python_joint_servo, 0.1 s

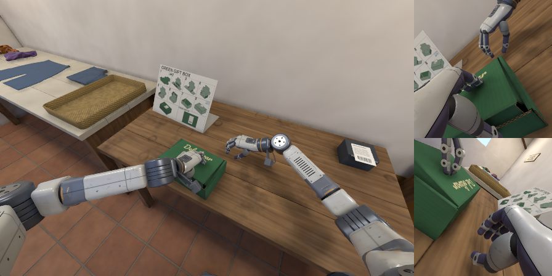R joints 25 38 -27 84 95 -50 -58, 593 -189 58, 21 39 -90, 50 75 44, 31, tips 15 24 125, 21 69 126, 4 70 126, -12 70 122, -27 72 109. L joints 60 35 -85 117 25 -57 55, 487 -13 101, 16 -12 -98, -76 61 -20, 93, tips 15 6 125, 21 -100 126, 4 -103 125, -13 -102 122, -28 -100 105. Torso joints 705. Base. Head -7 45. Camera 131 -11 640, 70 -9 -70, -12 -99 0
right.servo_j([0.440, 0.665, -0.467, 1.458, 1.651, -0.881, -1.016])
right.gripper.move(0.031)
right.move_thumb(0.015, 0.024, 0.125)
right.move_index(0.021, 0.069, 0.126)
right.move_middle(0.004, 0.070, 0.126)
right.move_ring(-0.012, 0.070, 0.122)
right.move_little(-0.027, 0.072, 0.109)
left.servo_j([1.045, 0.603, -1.489, 2.048, 0.429, -0.992, 0.952])
left.gripper.move(0.093)
left.move_thumb(0.015, 0.006, 0.125)
left.move_index(0.021, -0.100, 0.126)
left.move_middle(0.004, -0.103, 0.125)
left.move_ring(-0.013, -0.102, 0.122)
left.move_little(-0.028, -0.100, 0.105)
torso.move(0.705)
base.move(0.000, 0.000, 0.000)
head.move(-0.125, 0.781)

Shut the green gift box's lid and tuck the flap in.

right.servo_j([0.324, 0.775, -0.424, 1.601, 1.527, -0.724, -0.830])
right.move_thumb(0.015, 0.024, 0.124)
right.move_index(0.022, 0.070, 0.126)
right.move_little(-0.027, 0.073, 0.109)
left.servo_j([0.992, 0.631, -1.491, 2.062, 0.346, -0.955, 0.973])
left.gripper.move(0.095)
left.move_thumb(0.015, 0.009, 0.124)
left.move_index(0.021, -0.101, 0.125)
left.move_middle(0.004, -0.106, 0.125)
left.move_ring(-0.013, -0.105, 0.122)
left.move_little(-0.028, -0.102, 0.104)
